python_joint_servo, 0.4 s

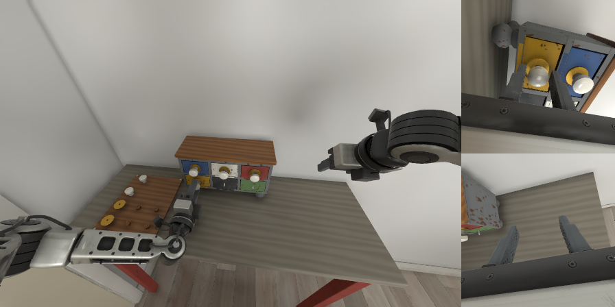R joints 121 56 -123 125 66 -62 -107, 472 -216 236, 56 2 -83, 5 -100 0, 62. L joints 37 47 -93 106 -58 -77 26, 473 199 78, 100 4 0, 0 -2 100, 36. Torso joints 481. Base. Camera 125 14 527, 78 12 -62, 16 -99 0
right.servo_j([2.105, 0.985, -2.139, 2.188, 1.153, -1.076, -1.867])
right.gripper.move(0.062)
left.servo_j([0.637, 0.822, -1.622, 1.849, -1.012, -1.338, 0.459])
left.gripper.move(0.036)
torso.move(0.481)
base.move(0.000, 0.000, 0.000)

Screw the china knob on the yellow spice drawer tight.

right.servo_j([2.104, 0.985, -2.139, 2.187, 1.151, -1.075, -1.866])
left.servo_j([0.604, 0.819, -1.577, 1.849, -1.019, -1.319, 0.823])
left.gripper.move(0.023)
